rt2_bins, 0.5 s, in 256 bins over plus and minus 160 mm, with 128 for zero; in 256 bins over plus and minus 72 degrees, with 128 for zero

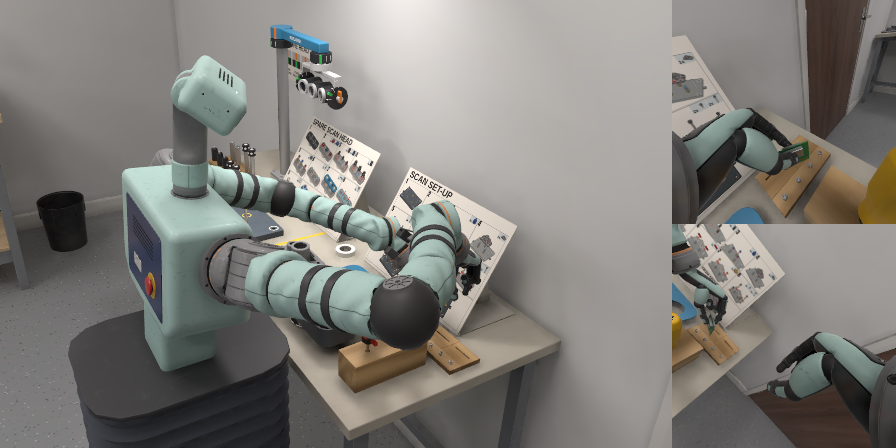R 441 -301 1083, 0 0 -100, 100 9 0, 8, tips 12 25 105, 13 53 106, 6 37 62. L 522 -129 917, -22 -52 -82, -91 41 -1, 1, tips 13 -30 104, 13 -50 105, 6 -38 53. Base. Camera -282 -1057 1746, 45 77 -46, 86 -50 1

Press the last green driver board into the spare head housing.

0 128 128 128 128 128 128 231 128 128 128 128 128 128 128 128 128 69 191 149 128 127 85 254 128 128 128 128 128 128 128 128 128 128 128 128
